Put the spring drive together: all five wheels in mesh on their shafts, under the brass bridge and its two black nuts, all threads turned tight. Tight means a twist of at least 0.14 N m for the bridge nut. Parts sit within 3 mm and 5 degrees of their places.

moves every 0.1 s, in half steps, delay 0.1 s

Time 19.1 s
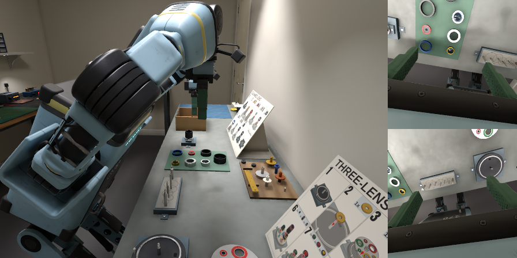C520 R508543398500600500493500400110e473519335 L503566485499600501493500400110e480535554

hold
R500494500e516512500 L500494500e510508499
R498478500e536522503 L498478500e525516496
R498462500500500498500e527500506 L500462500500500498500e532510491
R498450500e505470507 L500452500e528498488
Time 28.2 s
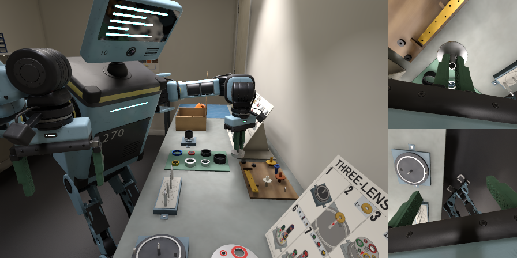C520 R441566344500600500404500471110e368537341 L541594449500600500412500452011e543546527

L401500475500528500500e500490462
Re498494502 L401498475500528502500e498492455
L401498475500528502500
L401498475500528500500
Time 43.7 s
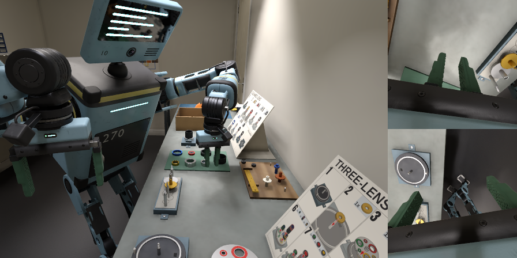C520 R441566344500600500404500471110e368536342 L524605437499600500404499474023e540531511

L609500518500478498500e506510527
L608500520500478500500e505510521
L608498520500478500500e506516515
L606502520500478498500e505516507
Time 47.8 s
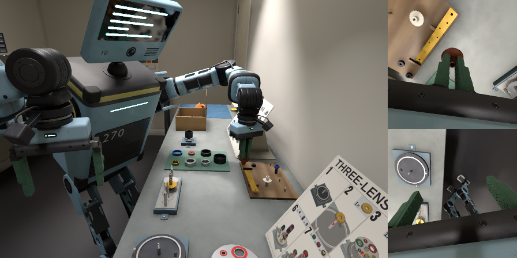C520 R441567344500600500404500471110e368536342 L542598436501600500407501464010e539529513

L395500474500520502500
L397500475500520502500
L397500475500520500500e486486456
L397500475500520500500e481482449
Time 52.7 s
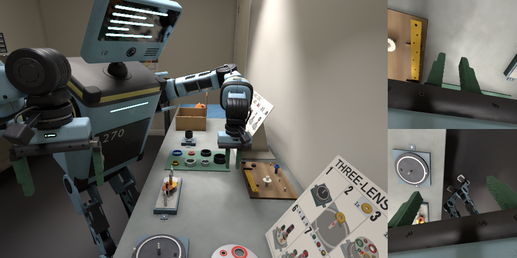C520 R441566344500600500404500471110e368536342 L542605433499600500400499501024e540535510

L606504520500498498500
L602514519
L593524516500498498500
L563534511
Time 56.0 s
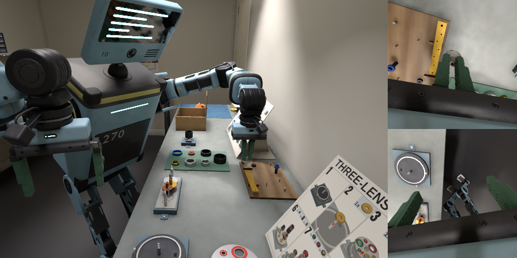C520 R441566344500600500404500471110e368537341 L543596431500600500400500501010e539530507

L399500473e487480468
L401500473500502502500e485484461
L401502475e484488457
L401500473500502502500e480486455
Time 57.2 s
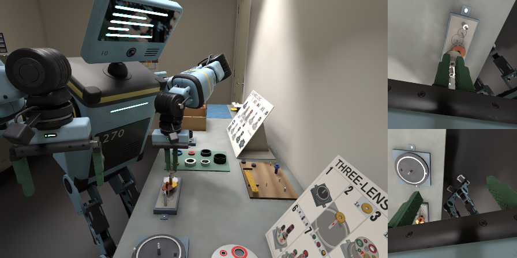C520 R441566344500600500404500471110e368537341 L481599416500600501400500504010e523523477

L496506499
L500500500
hold
L500502500
L502512500500502498500
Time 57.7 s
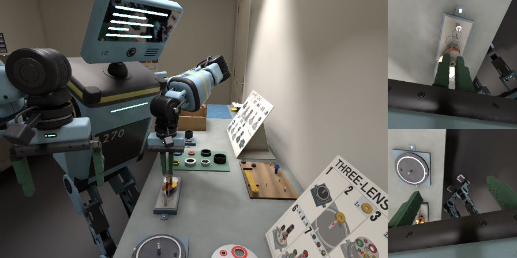C520 R441566344500600500404500471110e368537341 L480601416499600501400499504010e523523477

L502522502
L500524502
L500522500
L500524500
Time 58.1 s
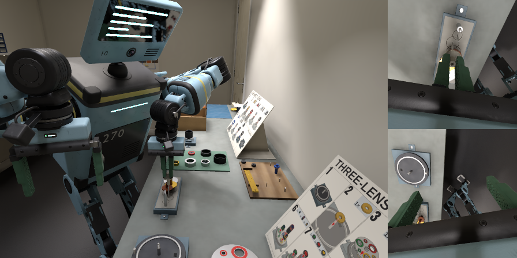C520 R441566344500600500404500471110e368537341 L480605416500600501400500505010e523526476

L500530500
L500538500
L500542500
L500538500e501518492
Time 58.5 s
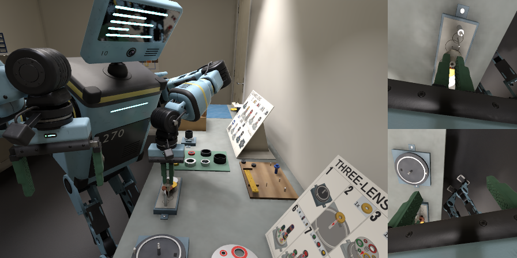C520 R441566344500600500404500471110e368537341 L480611416500600501400500505010e523529474

L500532500e499508494
L500520502
hold
hold
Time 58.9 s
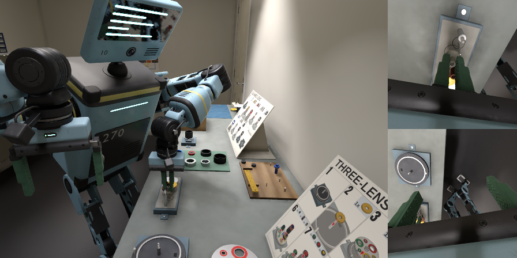C520 R441566344500600500404500471110e368536342 L480617416500600500400500505010e523531473

hold
L500506502500500500514
hold
L500502500
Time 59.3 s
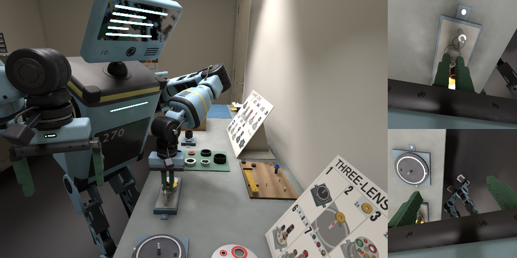C520 R441567344500600500404500471110e368536342 L480618417501600500400501505023e523532473

hold
L500494500
L502474500
L506452501
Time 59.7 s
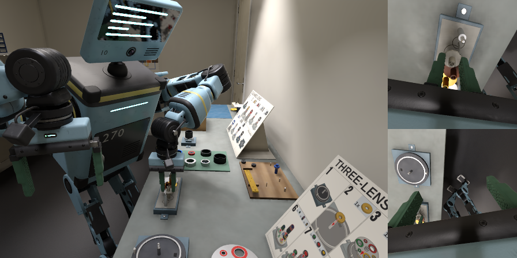C520 R441566344500600500404500471110e368536342 L480617417500600500400500505024e523531473

L532446515500492500500
L563450527500482500500
L588466537500478500500e534478572
L597484543500476500500e535490576
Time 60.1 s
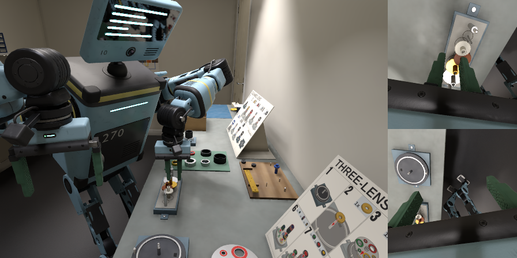C520 R441566344500600500404500471110e368536342 L489606420501600500400501496024e529525485

L599494543502476500500e535502576
L601498543502476500500e530504573
L601500543500476500500e524506568
L599502543500476500500e522510568
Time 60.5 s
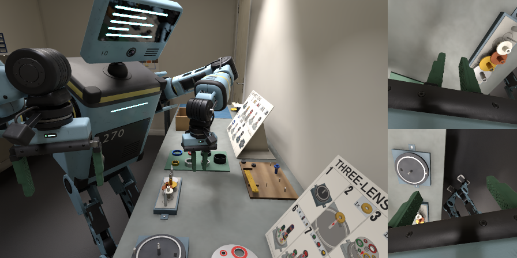C520 R441566344500600500404500471110e368537341 L509605428500600500402500480024e535525498

L599500543500476500500e517510563
L601500543500474500500e513510561
L601500543500474498500e511512552
L599500543500476498500e507510546
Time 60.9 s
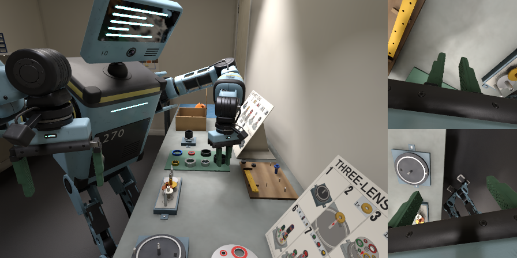C520 R441567344500600500404500471110e368537341 L534605439500600500409500459024e539528515

L599500543500476500500
L601500543500476500500
L601500543500476500500
L599500541500476498500e504512517
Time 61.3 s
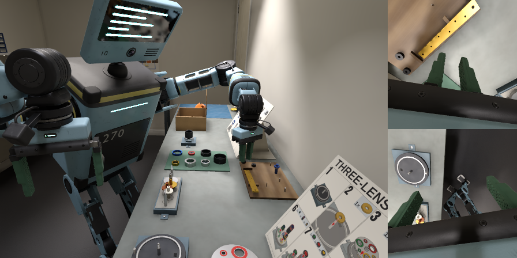C520 R441566344500600500404500471110e368537341 L556605448500600500418499443024e541532523

L599502541502476498500e503512507
L599504541500476498500e504514503
L595514542500476500500e504520499
L587524539500476500500e506524489
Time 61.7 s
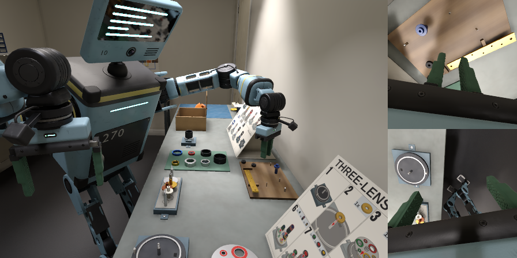C520 R441567344500600500404500471110e368536341 L578605457500600500430500429024e542536524

L559534525500482498500
L529540512500490498500
L510524503
L502508500
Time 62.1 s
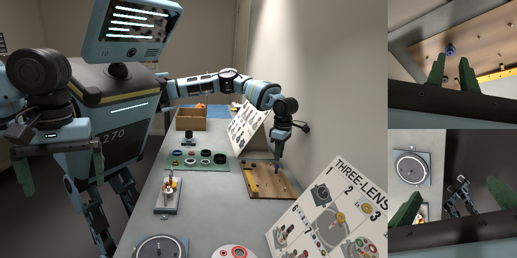C520 R441566344500600500404500471110e368537341 L589613462500600500438500421024e543541522

hold
hold
L498516500
L498530502502498500500
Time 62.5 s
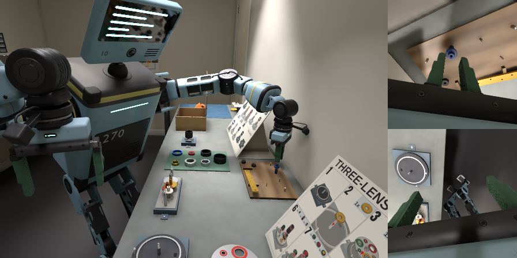C520 R441566344500600500404500471110e368537341 L589613462501600500438500421024e543541522

L499532504
L500526502500500500500
L500516500
hold
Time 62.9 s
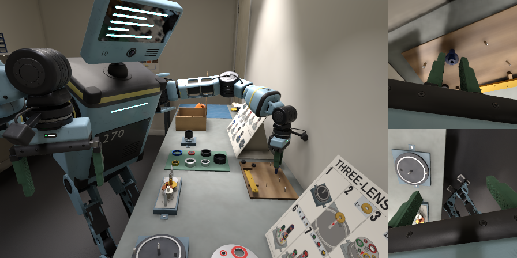C520 R441566344500600500404500471110e368537341 L589620463500600501439501421024e543544521

hold
L500500500500500500476
hold
hold
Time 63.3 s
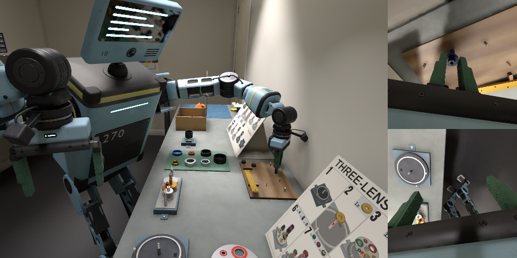C520 R441566344500600500404500471110e368537341 L589620462500600501439501421012e543544521

hold
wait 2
L500476500
L498450500
L489424494500508500500e493460509
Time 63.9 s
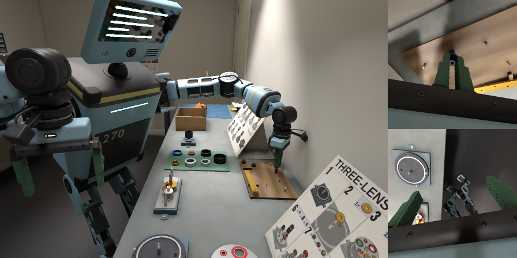C520 R441566344500600500404500471110e368537341 L589616462500600500439501421010e543542522

L475414488500516502500e493454509
L451422477500520502500e488454510
L428444467500520500500
L413464459500522500500
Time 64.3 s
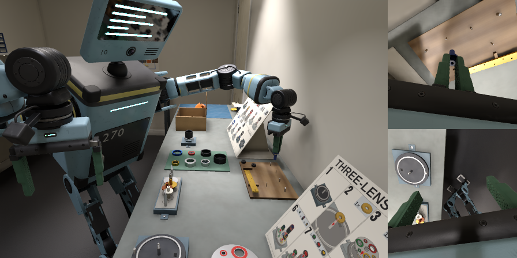C520 R441566344500600500404500471110e368536342 L583601460500600500431500428010e541534524

L406480454500522500500
L404496453500522502500e494478483
L404498453500522502500e495482479
L404498453500524502500e496488471
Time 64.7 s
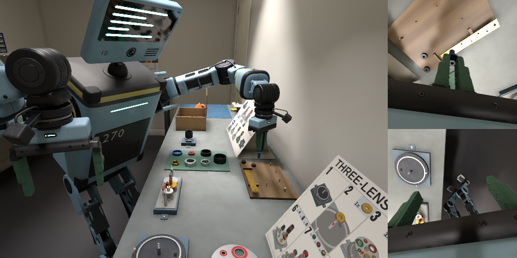C520 R441566344500600500404500471110e368536342 L561596449500600500419500442010e539528522

L404502453500524500500e495488467
L402498451500522500500e492484458
L402500453500522502500e491486452
L403500455500522502500e489486452
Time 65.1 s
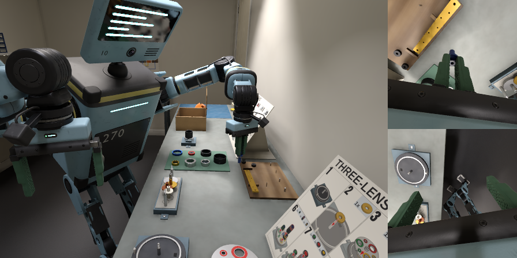C520 R441566344500600500404500471110e368536341 L541596440500600501411501455010e538525516

L404498453500522500500
L404500453500522500500
L404500453500522502500
L404500453500522502500e475490434
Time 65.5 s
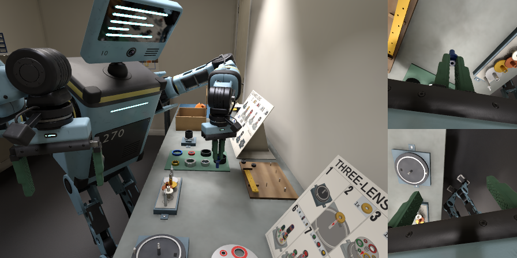C520 R441566344500600500404500471110e368536341 L517596429500600501404500473010e534523500

L404500453500522500500e470488431
L404500453498524500500e466490430
L404500453498522502500
L405502456500522502500
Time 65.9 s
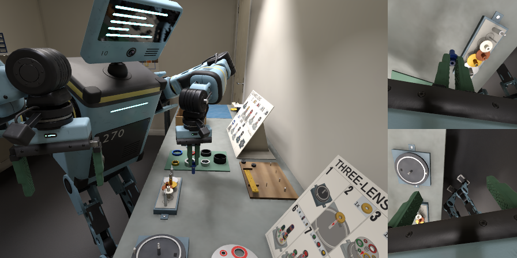C520 R441566344500600500404500471110e368536342 L496596419500600500400500490010e527521485

L413508459500520500500
L436516468500516500500
L462522482500510500500e479508467
L483516493
